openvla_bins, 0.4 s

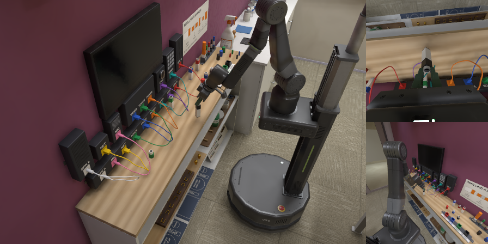R 81 -105 1588, -38 55 74, -42 61 -67, 18. Base. Camera 1113, 0 -74 -67

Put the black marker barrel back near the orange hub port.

74 165 95 128 128 128 34 128 128 128
